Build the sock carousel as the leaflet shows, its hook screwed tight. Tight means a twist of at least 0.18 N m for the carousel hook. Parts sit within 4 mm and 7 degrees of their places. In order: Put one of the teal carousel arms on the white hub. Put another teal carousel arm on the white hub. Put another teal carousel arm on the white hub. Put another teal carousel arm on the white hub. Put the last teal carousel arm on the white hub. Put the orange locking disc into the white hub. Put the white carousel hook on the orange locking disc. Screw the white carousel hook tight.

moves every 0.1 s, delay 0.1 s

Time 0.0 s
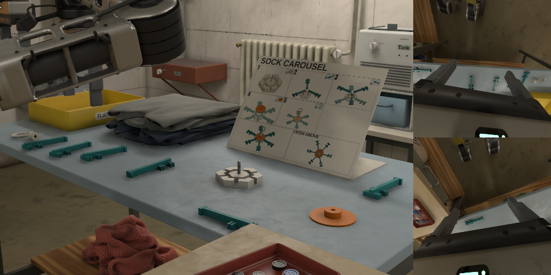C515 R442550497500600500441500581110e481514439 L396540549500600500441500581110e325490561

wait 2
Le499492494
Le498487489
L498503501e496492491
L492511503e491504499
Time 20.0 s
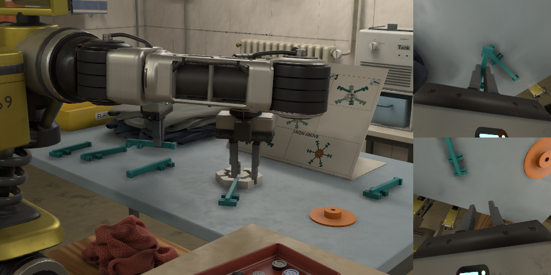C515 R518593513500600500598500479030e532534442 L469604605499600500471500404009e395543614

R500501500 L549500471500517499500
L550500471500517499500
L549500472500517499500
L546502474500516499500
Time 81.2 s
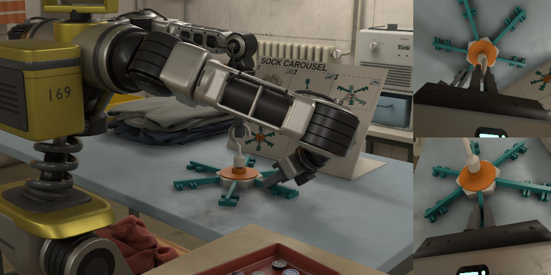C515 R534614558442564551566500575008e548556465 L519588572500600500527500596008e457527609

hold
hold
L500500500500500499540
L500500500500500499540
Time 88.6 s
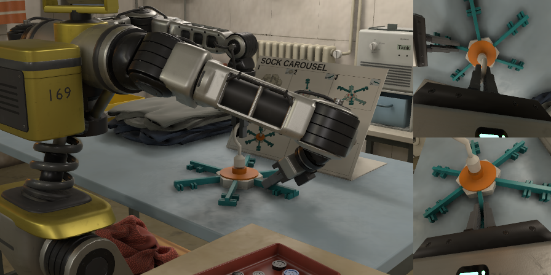C515 R534614558442564551566500575008e548556464 L519588572500600500427500568008e457525609

L500501500500557500500
L500501500500556500500
L500501500500550500500
L500501500500541500500
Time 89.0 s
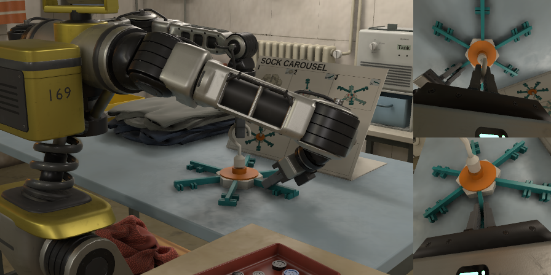C515 R534614558442564551566500575008e548556464 L519588572500600500501500600008e457527609

L500501500500524500500
hold
hold
hold
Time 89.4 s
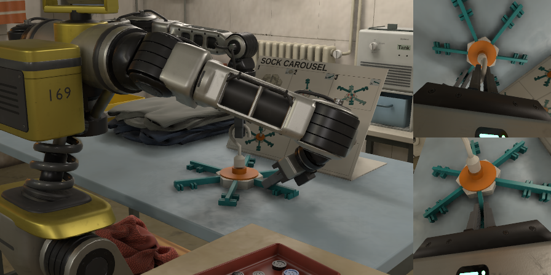C515 R534614558442564551566500575008e548556464 L519588572500600500530500595008e457527609

L499500500500500500540
L499500500500500500540
L500500500500500500540
L501500500500500499529
hold
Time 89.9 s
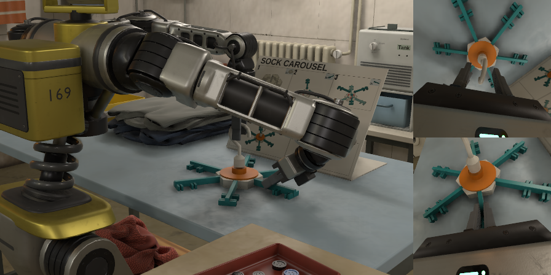C515 R534614558442564551566500575008e548556464 L519588572500600500530500595048e457527609

hold
hold
hold
L500500500500491500500
L500500500500475500500
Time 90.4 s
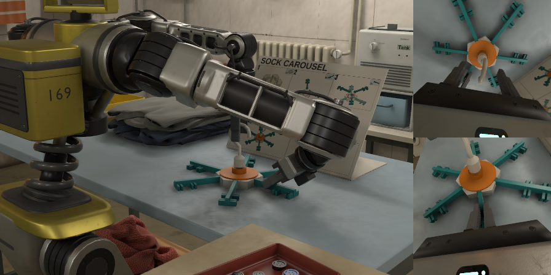C515 R534614558442564551566500575008e548556464 L519588572501600500528500596070e457527610

L500500500500460500500
L500500500499450500500
L500500500499444500500e499494500
L500500500500442500500
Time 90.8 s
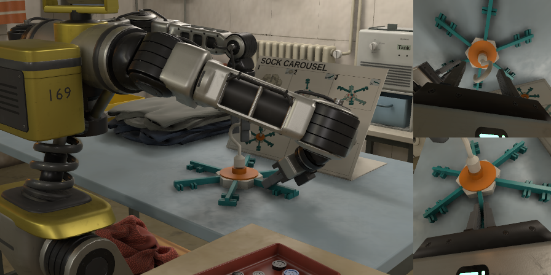C515 R534614558442564551566500575008e548556464 L519588572501600500467500594070e457527610

L500500500500443500500
L500500500499443500500
L500500500499442500500
L500500500500442500500
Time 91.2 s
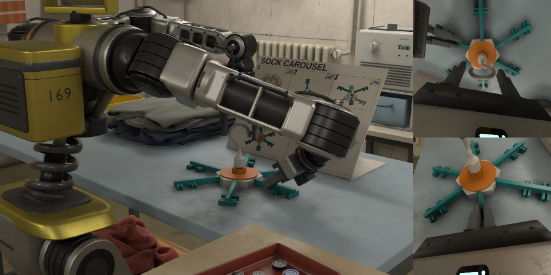C515 R534614558442564551566500575008e548556464 L519588572501600500407501536070e457525609

L500500500500443500500
L500500500500443500500
L500500500499443500500
L500500500499442500500
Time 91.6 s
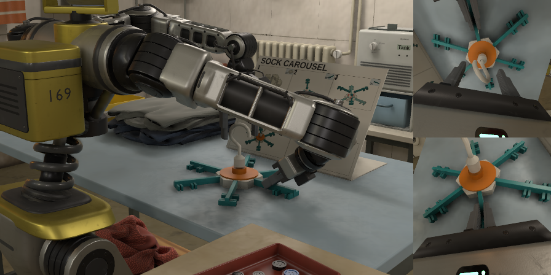C515 R534614558442564551566500575008e548556464 L519588572500600500412500453070e457523609

L500500501500442500500e501493498
L500500500500443500500
L500499499500443500500
L500500500500442500500
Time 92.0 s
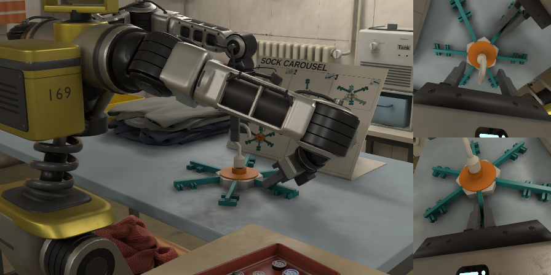C515 R534614558442564551566500575008e548556465 L519588572501600500478500402070e457521608

L500500500500442500500
L500500500499443500500
L500500500499443500500e501490496
L500500500500442500500
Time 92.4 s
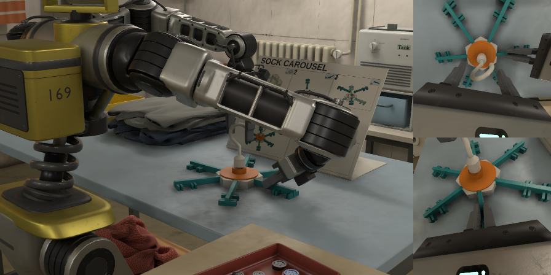C515 R534614558442564551566500575008e548556464 L519588572501600500560499420070e457519608

L500500500500443501500
L500500500500443500500
L500500500500442500500
L500500500500442500500
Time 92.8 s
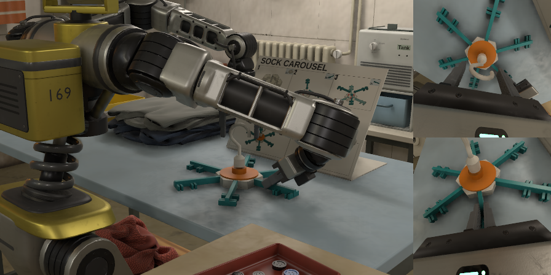C515 R534614558442564551566500575008e548556464 L519588572501600500600499493070e458514606

L500500500499447500500
L500500500499454500500
L500500500500467500500
L500500500500484500500
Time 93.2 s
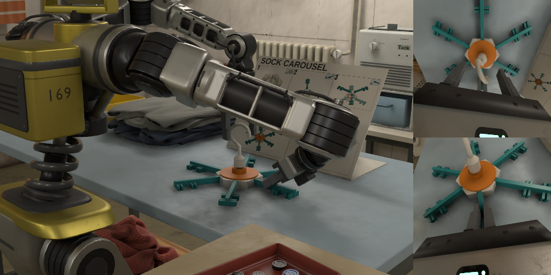C515 R534614558442564551566500575008e548556464 L519588572501600500578500562070e458511604

hold
hold
hold
L500500500500501501460
L500500500500500500460
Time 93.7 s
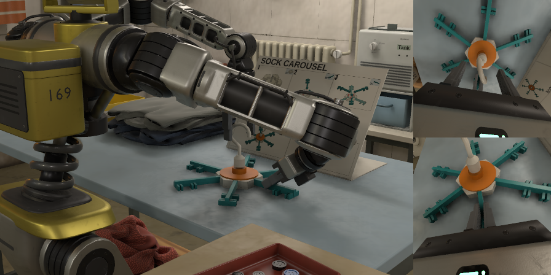C515 R534614558442564551566500575008e548556464 L519588572501600500573500568070e458510604

L500500500500500500460
L500499500500500500470
hold
L500500500
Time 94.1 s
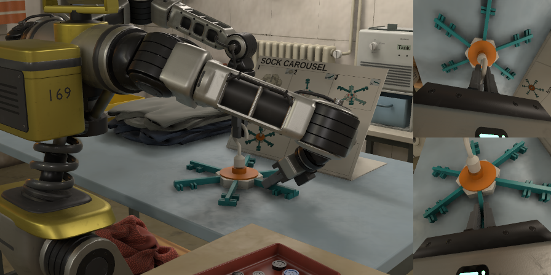C515 R535614558442564551567500575008e548556464 L519588572500600500573500568008e458510604

L500500500500509500500
L500500500500525500500
L500500500500540500500
L500500500500550500500
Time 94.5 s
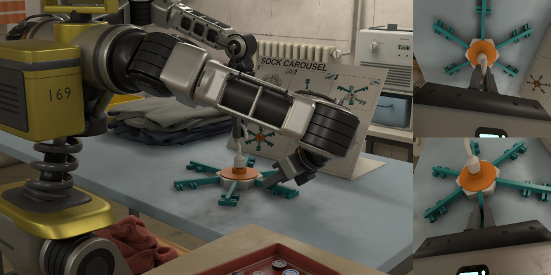C515 R535614558442564551566500575008e548556464 L519588572500600500584500554008e458511604

L500500500500556500500
L500500500500557499500
L500500500500557499500
L500500500500558500500
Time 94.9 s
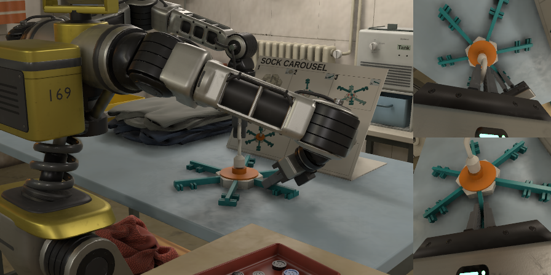C515 R534614558442564551566500575008e548556464 L519588572500600499598500478008e457515606

L500500500500558500500
L500500500500558499500
L500500500500558499500
L500500500500557500500
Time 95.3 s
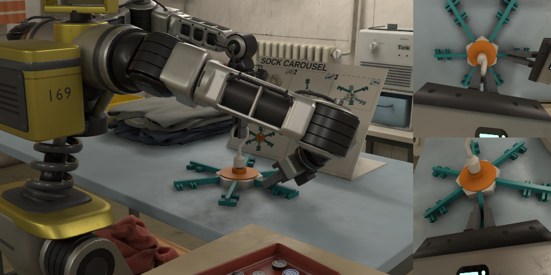C515 R534614558442564551566500575008e548556464 L519588572500600500547500412008e457519608

L500500500500557500500
L500500500500558499500
L500500500500558499500e500502501
L501500500500557500500
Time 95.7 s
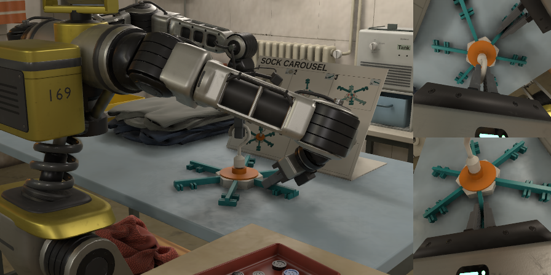C515 R534614558442564551566500575008e548556464 L519588572500600500464500407008e457522608

L501500500500557500500
L500500500500558499500
L500500500500558499500
L500500500500557500500
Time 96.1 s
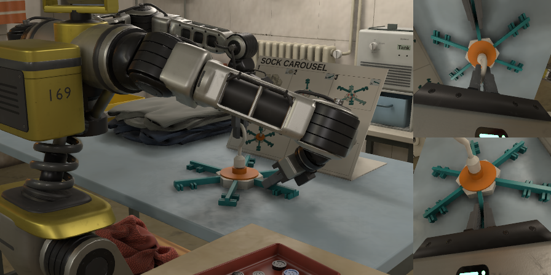C515 R535614558442564551566500575008e548556464 L519588572500600500406500467008e457523609

L500500500500557500500
L500500500500558500500
L500500500500558500500
L500500500500558500500
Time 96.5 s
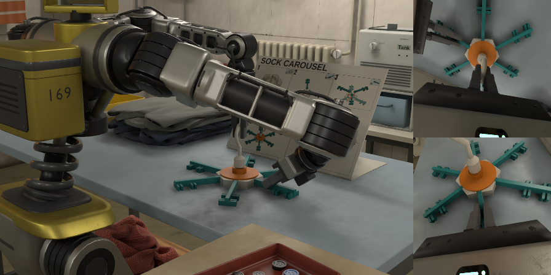C515 R535614558442564551566500575008e548556464 L519589572500600500413500550008e457525609

L500500500500558500500
L500500500500557500500
L500500500500553500500
L500500500500547500500
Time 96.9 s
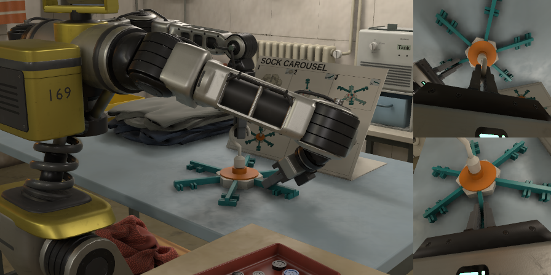C515 R534614558442564551566500575008e548556464 L519589572500600500481500598008e457527609

L500500500500533500500
L500500500500516500500
hold
hold
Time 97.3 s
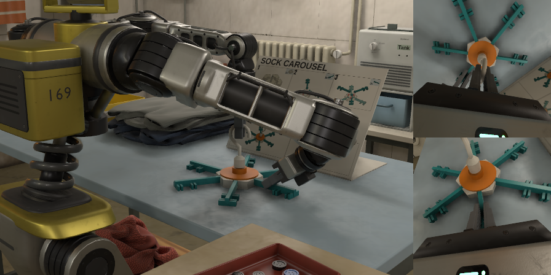C515 R534614558442564551566500575008e548556464 L519589572500600500530500595008e457528610

L500500500500499500540
L500500500500499500540
L500500500500500500540
L500500500500500500522
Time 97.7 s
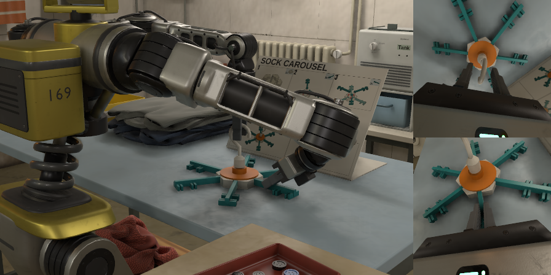C515 R534614558442564551566500575008e548556464 L519589572500600500530500596048e457528610

hold
hold
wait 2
L500500500500498500500
L500500500500484500500
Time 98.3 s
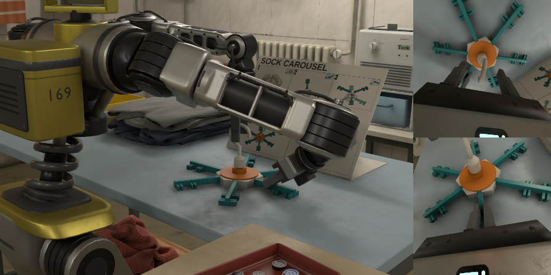C515 R534614558442564551566500575008e548556464 L519589572500600500529500596070e457528610

L500500500500467500500
L500500500500454500500e499494500
L500500499500446500500
L500500499500443500500
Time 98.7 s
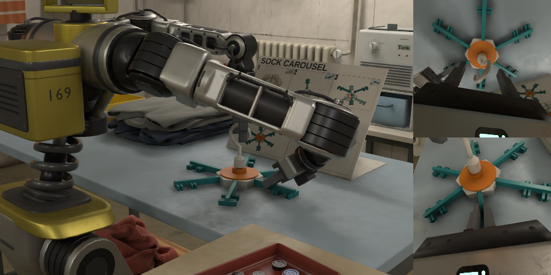C515 R534614558442564551566500575008e548556464 L519589573500600500477500597070e457527609

L500500500500443500500
L500500501499443500500
L500500500499442500500
L500500500500442500500
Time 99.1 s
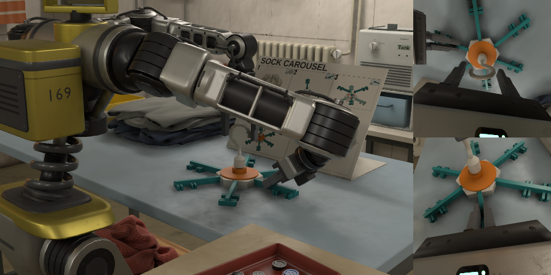C515 R534614558442564551566500575008e548556464 L519589572500600500411500546070e457525609

L500500500500443500500
L500500500500443500500
L500500500500442500500
L500500500500442500500e500491498
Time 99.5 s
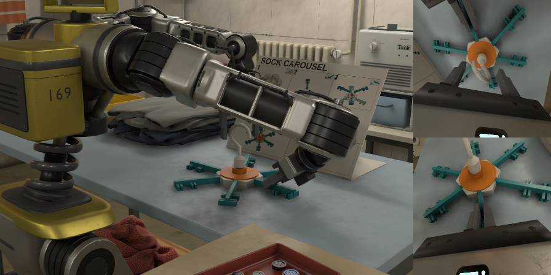C515 R534614558442564551566500575008e548556464 L519589572500600500407500463070e457524609

L500500500500443500500
L500499500500443500500
L500499500500442500500
L500500500500442500500
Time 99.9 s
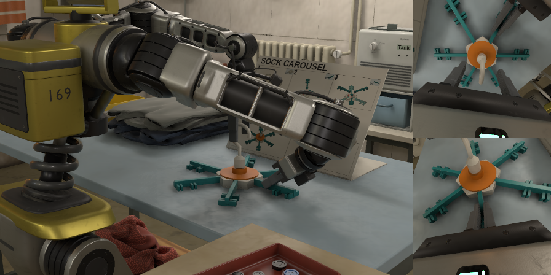C515 R534614558442564551566500575008e548556464 L519588572500600500468500405070e457521608

L500500500500443500500
L500500500500443500500
L500500500500443500500
L500500500500442500500
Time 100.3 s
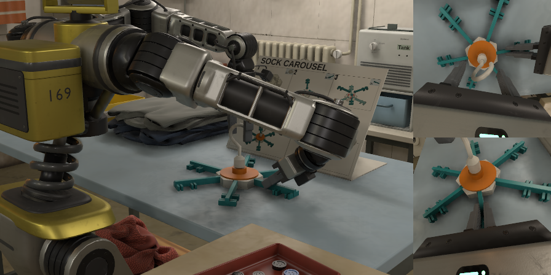C515 R534614558442564551566500575008e548556464 L519589572500600500551500414070e457519607

L500500500500442500500
L500500500500443500500
L500500500500443500500
L500500500500443500500
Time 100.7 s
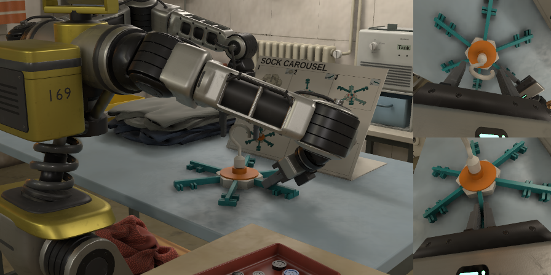C515 R534614558442564551566500575008e548556464 L519589572500600500598500482070e458516606

L500500500499444500500
L500500500500449500500e500489495
L500500500500458500500
L500500500500476500500
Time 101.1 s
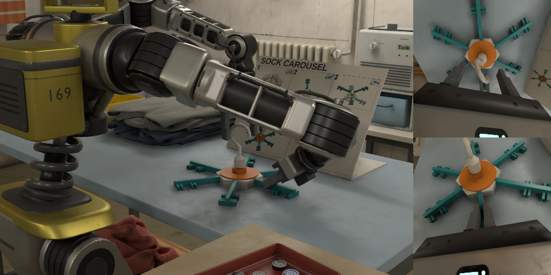C515 R534614558442564551566500575008e548556464 L519589572500600500582500557070e458512605

hold
L500500500500499500500
hold
hold
L500500500500501500460
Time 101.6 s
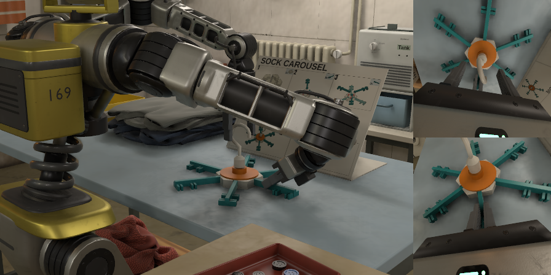C515 R534614558442564551566500575008e548556464 L519589572500600500573500568070e458511604

L500500500500500500460
L500500500500500500460
L500500500500500500470
hold
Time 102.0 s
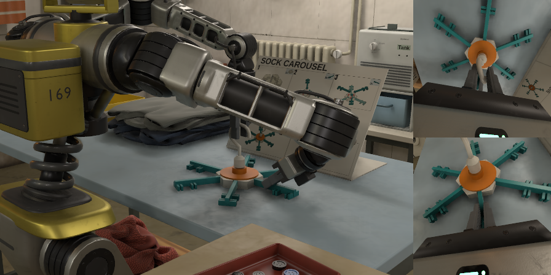C515 R534614558442564551566500575008e548556464 L519588572501600500574500568009e458511604

hold
L500500500500503500500
L500500500500517500500
L500500500500533500500
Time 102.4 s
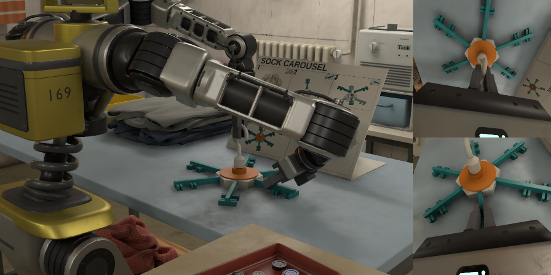C515 R534614558442564551566500575008e548556464 L519589572501600500577500564008e458511604

L500500500500546500500
L500500500500553500500
L500501500500557500500
L500501500500557500500
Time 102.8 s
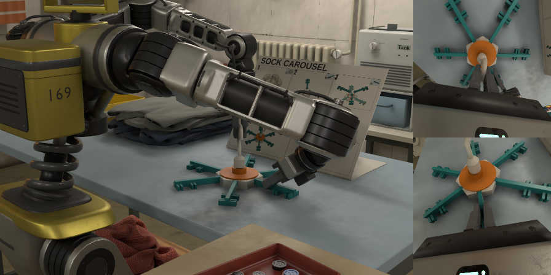C515 R534614558442564551566500575008e548556464 L519589572500600500600500499008e458514606

L500501500500557500500
L500501500500558500500
L500501500500558500500
L500501500500558500500
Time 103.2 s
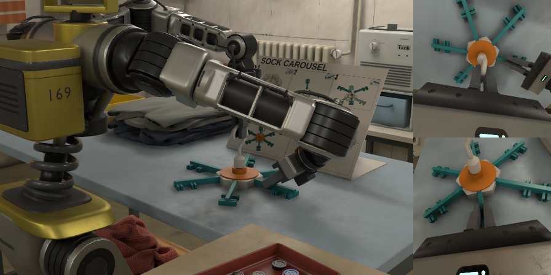C515 R534614558442564551566500575008e548556464 L519589572500600500565500424008e457518607

L500501500500557499500
L500501500500557499500
L500501500500558500500
L501501500500558500500
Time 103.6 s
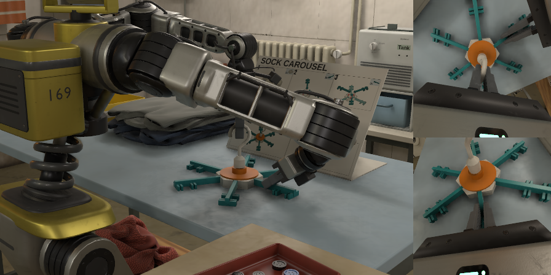C515 R534614558442564551566500575008e548556464 L519589572500600500485500401008e457521608

L500501500500558499500
L500501499500557499500
L500501499500557500500
L500501499500558500500e500501500
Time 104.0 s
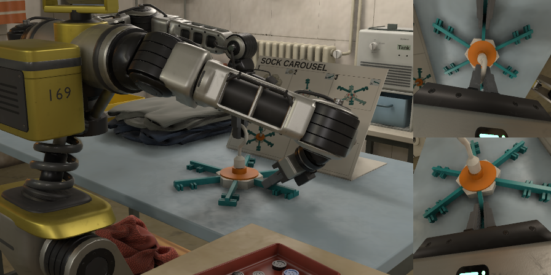C515 R534614558442564551566500575008e548556464 L519589573500600500415500447008e457523609

L500501499500558500500
L500501499500558500500
L500501499500558500500
L500501500500558500500
